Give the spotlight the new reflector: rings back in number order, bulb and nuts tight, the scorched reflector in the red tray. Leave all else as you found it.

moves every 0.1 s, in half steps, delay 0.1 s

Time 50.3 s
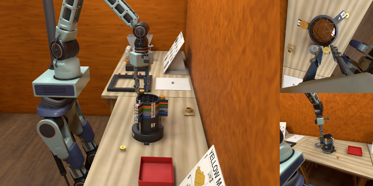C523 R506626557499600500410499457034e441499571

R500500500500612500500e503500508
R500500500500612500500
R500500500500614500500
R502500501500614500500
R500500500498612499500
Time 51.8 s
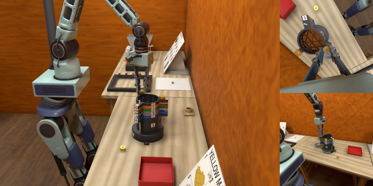C523 R506626557500600500406500535024e441498574

R500498500500388500500
R500498500500386500500
R501498498500386500500
R501498498500386500500
R501498498500386500500
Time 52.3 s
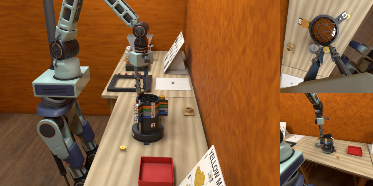C523 R506626557500600500423500436024e440498570

R500498500500388500500e495504478
R500498500500388500500
R500498500500386500500
R500498500500386500500
R500498500500386500500
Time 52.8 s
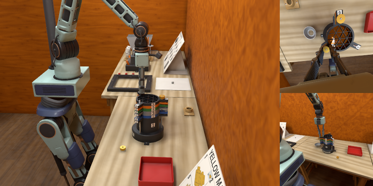C523 R506626557499600500518500402024e439499565

R500498500500388500500e494506475
R500498500500388500500
R500498500500388500500
R500498500500384500500
R500498500500388500500e492510465
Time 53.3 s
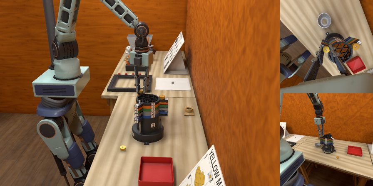C523 R506626557499600500595501468024e437501559

R500498500500386500500
R500498500500388500500
R500498500500386500500
R500496500500394500500
R500496500500434500500
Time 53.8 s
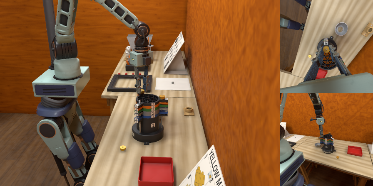C523 R506626557500600500575501566024e435504549

R500496500500476500500
R500496500500496500500
hold
R500498500500500500510
hold
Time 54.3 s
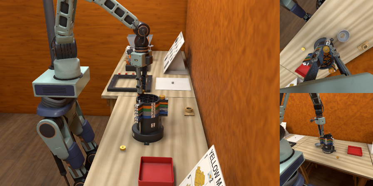C523 R506626557500600500552500586024e435505546

R500500500500508500500
R500502500500548500500
R499502502500590500500
R499500502500610500500
R500500500500610500500e505488531
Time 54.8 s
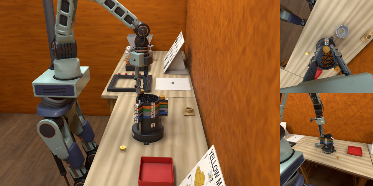C523 R506626557500600500578501562034e436503550

R498500499500612500500
R498500499500612500500
R500500500500612500500
R500500500500612500500
R500500500500614500500
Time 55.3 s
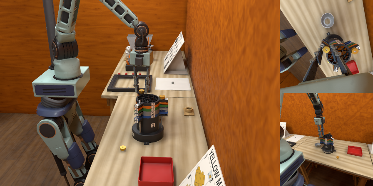C523 R506626557499600500593501464034e437501559

R500500500500612500500
R500500500500612500500
R500500500500612500500
R500500500500610500500
R500498500500614500500e503498512
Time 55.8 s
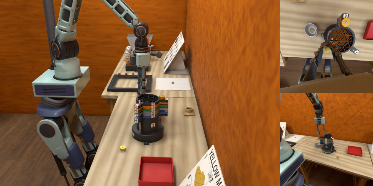C523 R506626557499600500515500401034e439499566

R500500500500612500500
R500500500500614500500
R499500502500612500500
R499500502500614500500
R500500500500612500500
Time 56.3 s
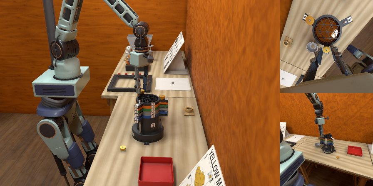C523 R506625557500600500420500439034e440498570

R501500498500614500500
R500500500500612500500
R500500500500612500500
R500500500500612500500
R500500500500612500500
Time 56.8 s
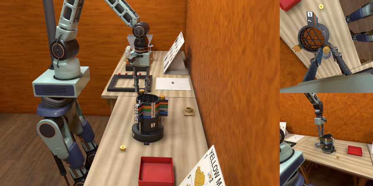C523 R506626557500600500408500540034e441498575

R500500500500614500500e503500508
R500500500499606502480
R500500500499568502500
R502498501498514499500
R500498500500456500500
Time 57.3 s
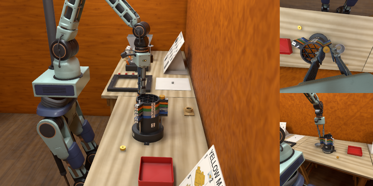C523 R506626557499600500475500597025e443498577

R500498500500410500500
R500498500500390500500
R500498500500388500500
R500498500500388500500
R500498500500388500500
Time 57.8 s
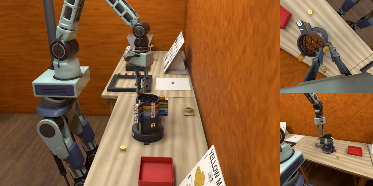C523 R506626557499600500416500554024e442498575

R500496500500388500500
R500496500502386501500e492502479
R500496500502386501500
R500496500500384500500
R500496500500388500500
